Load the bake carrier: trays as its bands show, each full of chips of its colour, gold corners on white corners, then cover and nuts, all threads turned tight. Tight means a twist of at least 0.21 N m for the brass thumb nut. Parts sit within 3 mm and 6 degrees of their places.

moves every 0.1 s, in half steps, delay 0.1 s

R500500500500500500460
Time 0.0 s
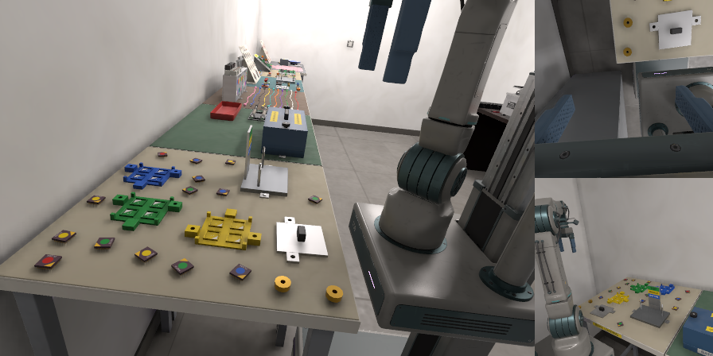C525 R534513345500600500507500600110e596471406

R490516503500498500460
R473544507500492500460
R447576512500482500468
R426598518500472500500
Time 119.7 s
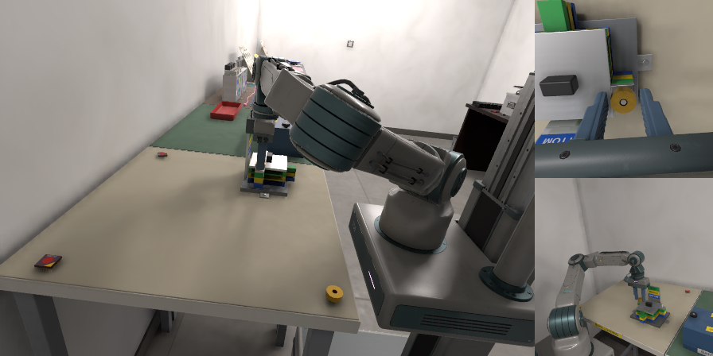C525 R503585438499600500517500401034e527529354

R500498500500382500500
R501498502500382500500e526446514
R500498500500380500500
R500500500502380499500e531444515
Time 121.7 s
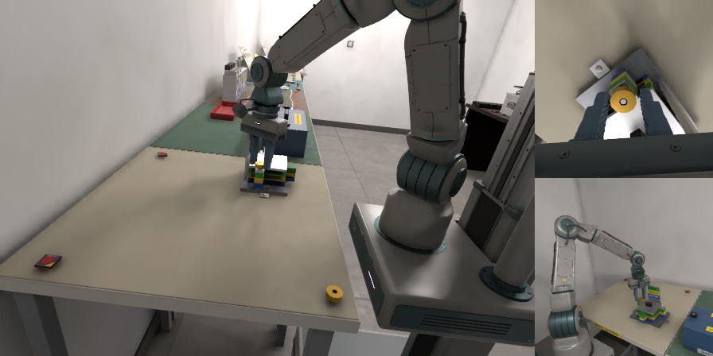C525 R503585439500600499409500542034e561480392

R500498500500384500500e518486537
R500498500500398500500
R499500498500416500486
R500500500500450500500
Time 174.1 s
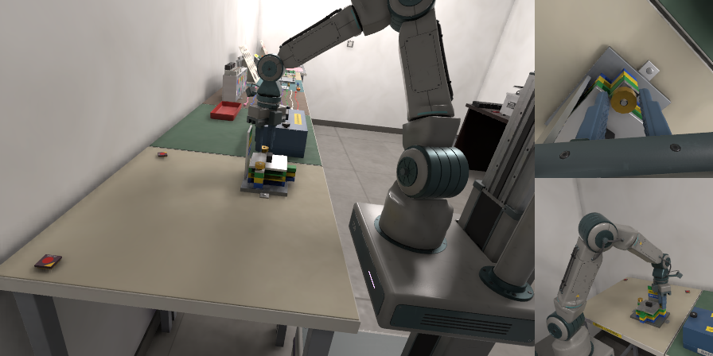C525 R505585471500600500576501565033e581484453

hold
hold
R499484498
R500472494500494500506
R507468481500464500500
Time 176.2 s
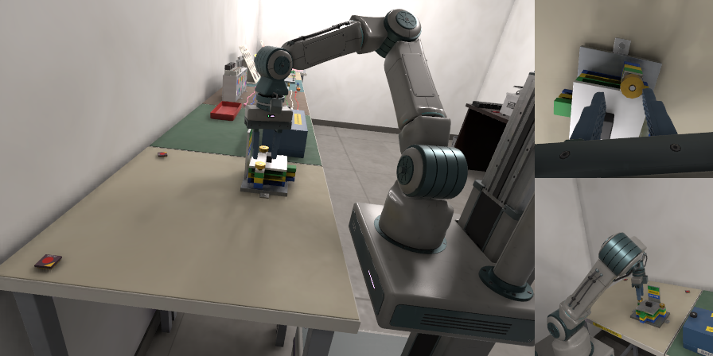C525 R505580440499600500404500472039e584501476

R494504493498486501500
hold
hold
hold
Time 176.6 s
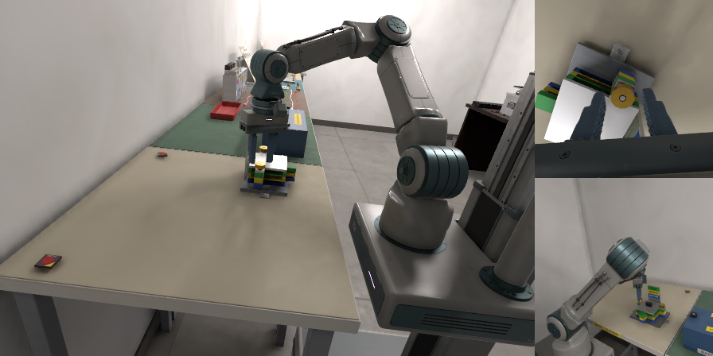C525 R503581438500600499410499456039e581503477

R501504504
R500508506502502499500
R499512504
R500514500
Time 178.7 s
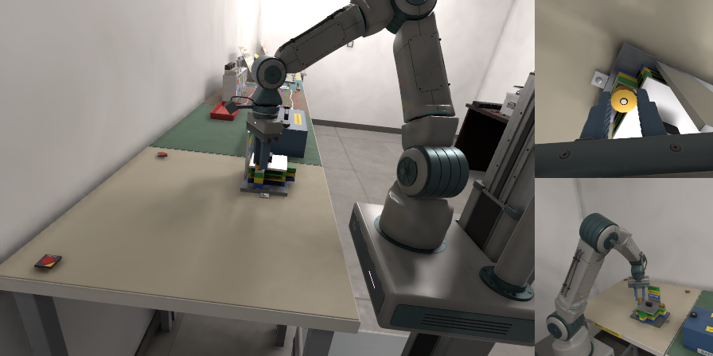C525 R503584439500600500477500597027e579483450

R501502502502626499500
R501502502502626499500
R501502502502626499500e488484447
R501502502502626499500
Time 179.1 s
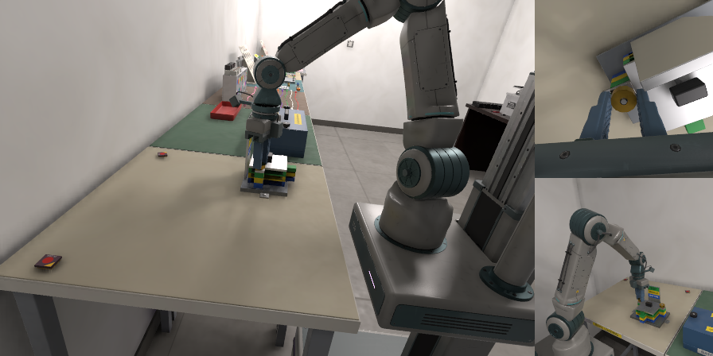C525 R503585439499600500560501580027e578478439

R501502502500624500500
R501502502499624498500e496498493
R501502502499626498500e499500502
R501502502500628500500e499502504
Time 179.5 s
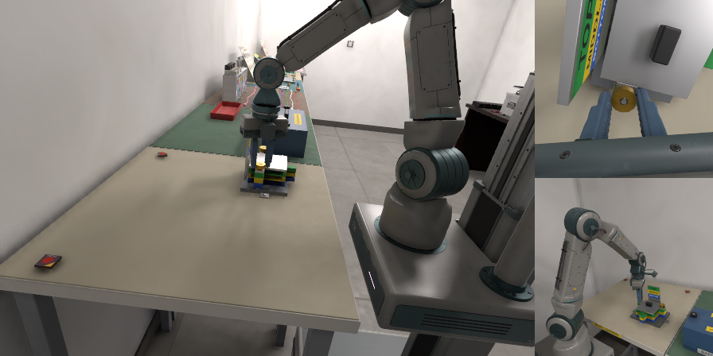C525 R503585439500600500600500507027e577477435

R499502498500624500500e501500502
R499500498500608500500
R499500498500590500509e499500502
R498500501500556500500
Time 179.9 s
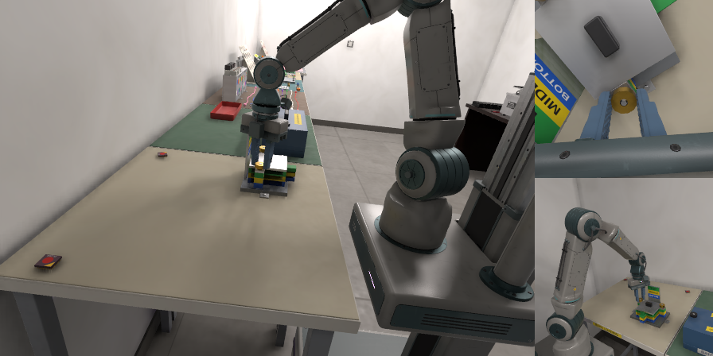C525 R503585439500600500580500440027e577477435

hold
hold
hold
hold
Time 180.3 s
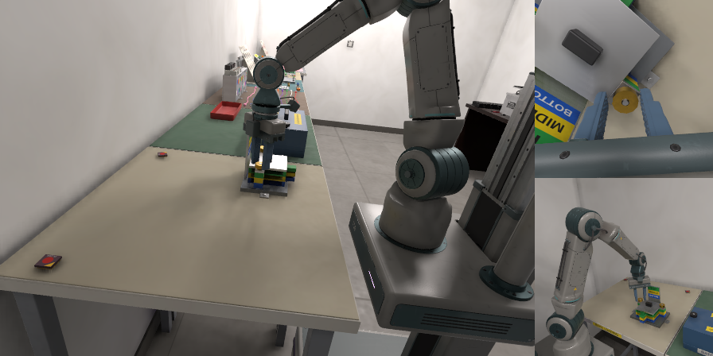C525 R503585439499600500563500422034e577477436

hold
R501500498500474500500
R503500497500446500500
R502502499500420500500
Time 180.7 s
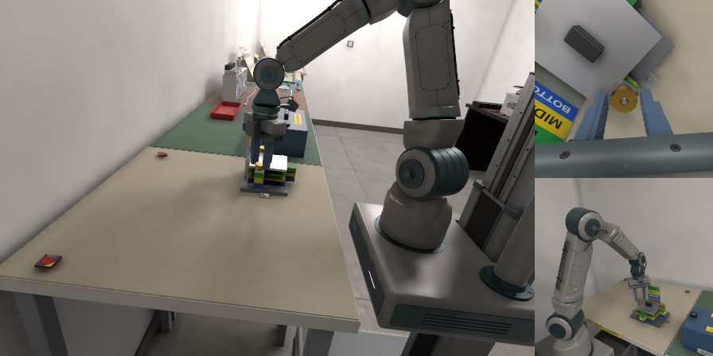C525 R503585439499600500571500430034e577477436

R500502500500408500500
R498500501500400500500
R500500500500398500500
R500500500500398500500e509518541
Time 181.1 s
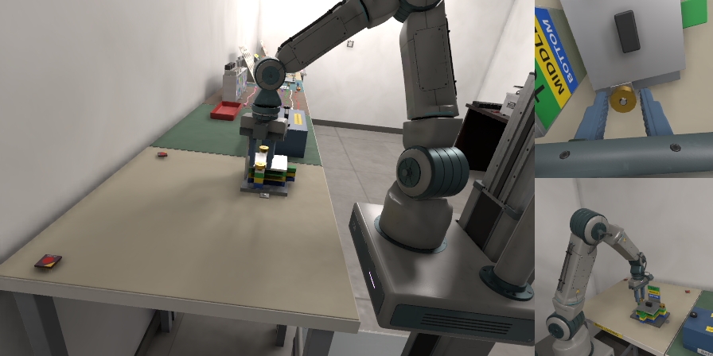C525 R503585439500600500599500486034e578480443

R500500500500400500500
R500498500500412500500
R500500500500428500483
R500500500500458500500
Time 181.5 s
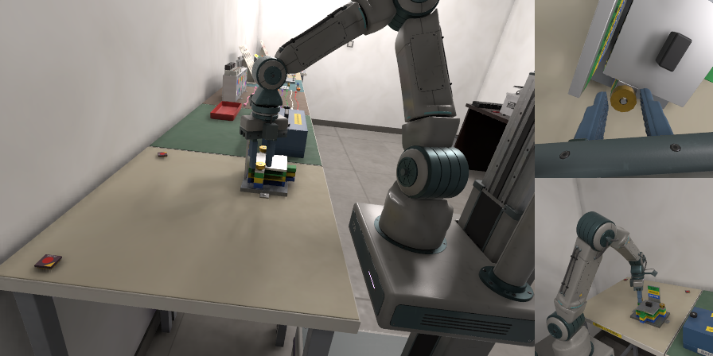C525 R503585439500600500585500553034e580484453

hold
hold
R502500499500504500500
R502500499500524500500
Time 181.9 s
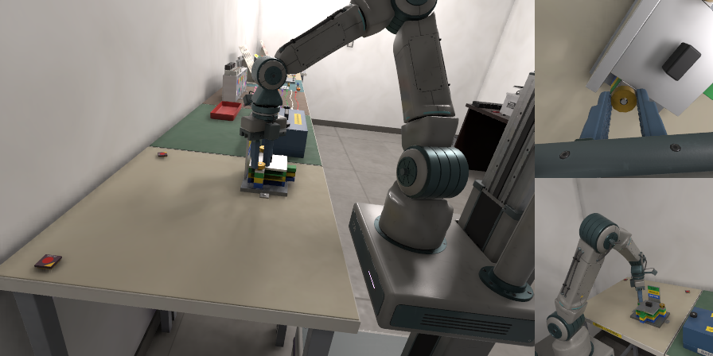C525 R503585439500600500581500559027e580485454

R502500499500552500500
R500500500500578500500
R501500502500594500500
R501500502500602500500
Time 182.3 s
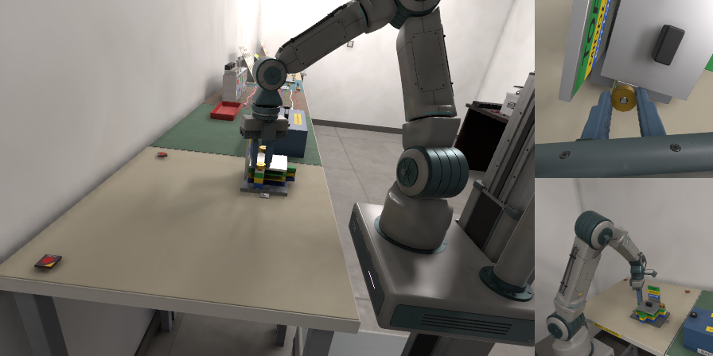C525 R503585439499600500599501517027e579481447

R502500501499606498500
R502500501499606498500
R502500501500604500500
R502500499500590500500
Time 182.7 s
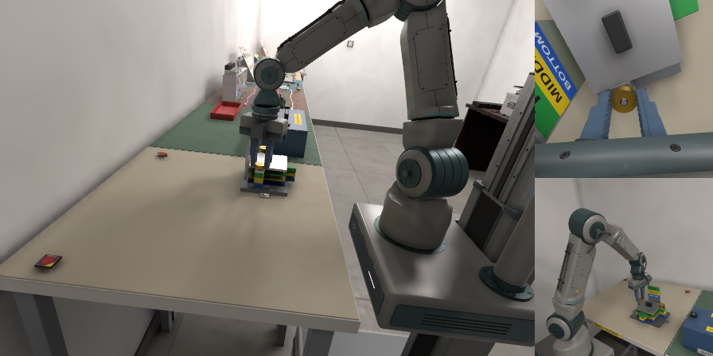C525 R503585439499600500586501448026e578478439

R502500499500574500508
R502500499499544498500
R502498499500520500500
hold
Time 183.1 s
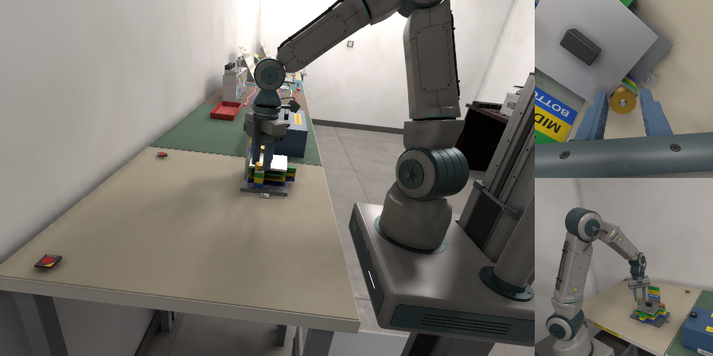C525 R504585439500600500564500423034e577478436

hold
hold
hold
R499484498
R499464496500502500526
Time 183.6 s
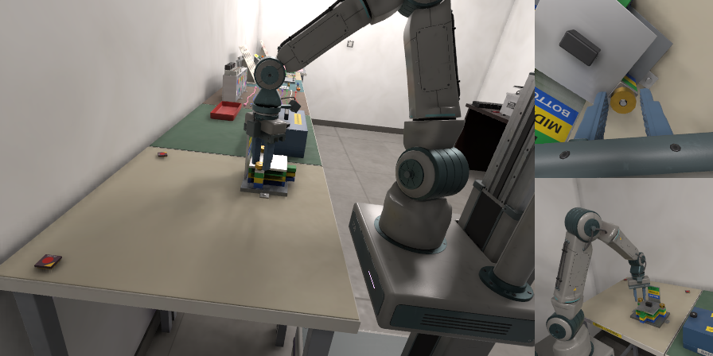C525 R504584439499600500563500422034e578477435

R507428494
R517402495e545472413
R533380493
R546382486
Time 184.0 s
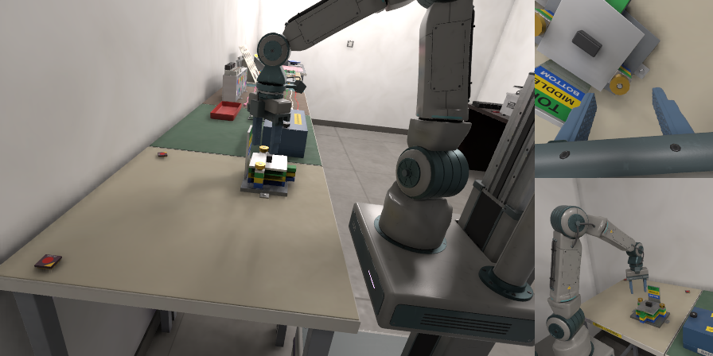C525 R506569438499600500562501422060e583474426

R549416483
R543456484e520502397
R527486493
hold
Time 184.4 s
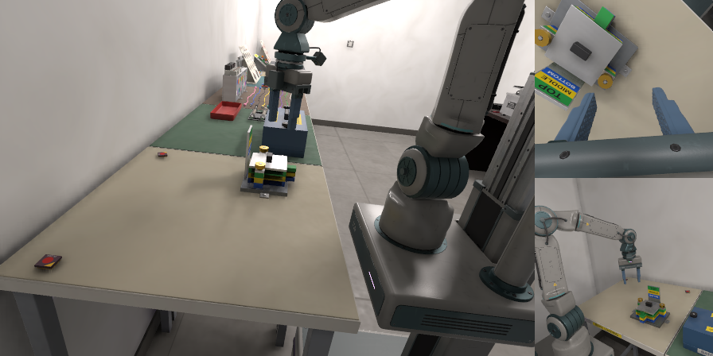C525 R515554435499600500563501422060e591472397

hold
hold
hold
hold
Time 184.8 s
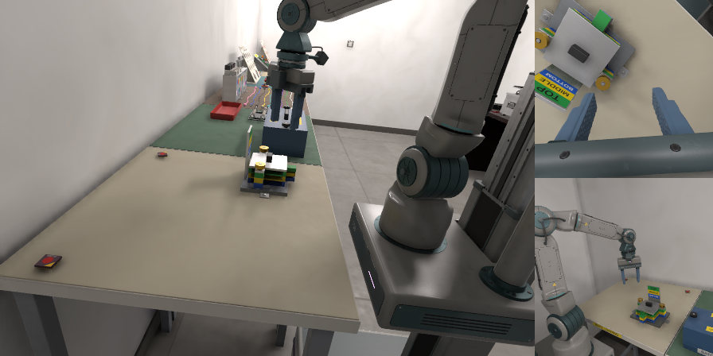C525 R515554435499600500562500422060e591472397

R502502501
hold
R502500501
hold
hold
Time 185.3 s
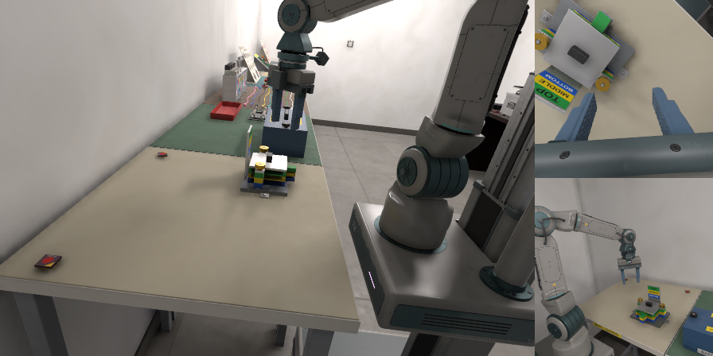C525 R516554435499600500562500422060e591472396

hold
hold
hold
hold
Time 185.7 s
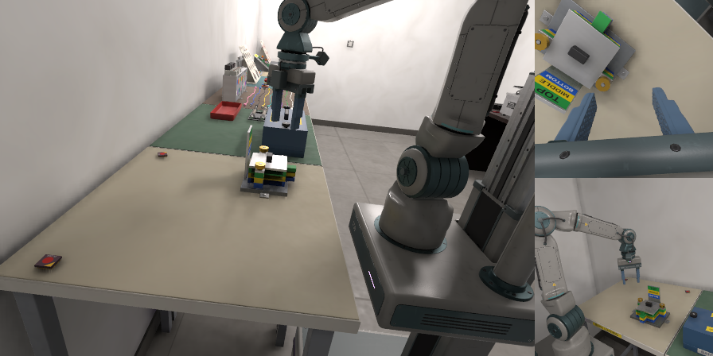C525 R516554435499600500562500422060e591472396

hold
hold
hold
hold
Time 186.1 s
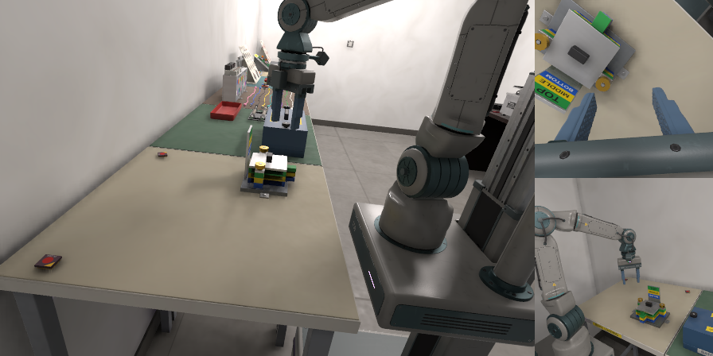C525 R516554435499600500562500422060e591472396

done
